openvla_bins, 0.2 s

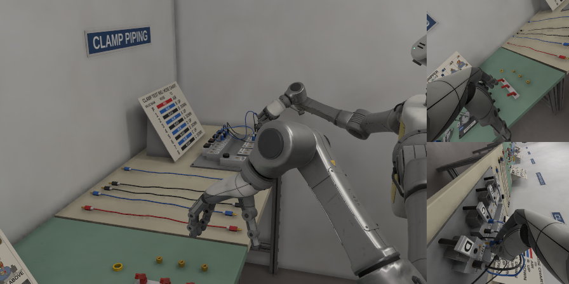R 214 -74 1847, -62 57 55, -51 24 -83, 0, tips 17 39 134, 17 61 136, 7 48 68, -11 47 60. L 29 179 776, 1 95 32, 89 13 -43, 104, tips 9 10 133, 25 -112 135, 7 -113 135, -11 -113 131. Base. Camera 1469, -1 -95 -32

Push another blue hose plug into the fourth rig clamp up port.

128 136 130 128 130 128 0 128 128 127 128 128 128 128 128 128 128 128 128 128 128 128 128 128 128 255 128 128 128 128 128 128 128 128 128 128 128 128 128 128 128
